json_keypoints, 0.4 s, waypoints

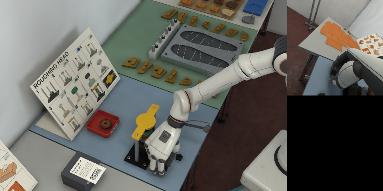R 428 344 32, 0 0 -100, -4 100 0, 20, tips 22 46 176, 34 87 178, 9 88 178, -14 58 84, -30 58 76. Base. Camera -92 1006 1350, 47 -49 -73, -72 -69 0
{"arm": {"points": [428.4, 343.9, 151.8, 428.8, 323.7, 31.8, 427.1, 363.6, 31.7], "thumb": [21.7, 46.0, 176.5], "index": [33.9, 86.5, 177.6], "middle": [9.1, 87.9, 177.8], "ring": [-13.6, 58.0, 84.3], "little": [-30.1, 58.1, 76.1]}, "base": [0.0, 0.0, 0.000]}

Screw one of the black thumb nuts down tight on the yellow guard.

{"arm": {"points": [430.8, 345.4, 226.2, 430.6, 332.5, 106.3, 429.8, 357.6, 106.2], "thumb": [22.6, 59.3, 172.7], "index": [32.5, 80.0, 175.8], "middle": [8.8, 81.5, 175.5], "ring": [-14.7, 58.9, 81.3], "little": [-30.3, 59.3, 72.4]}, "base": [-0.1, -0.2, 0.000]}
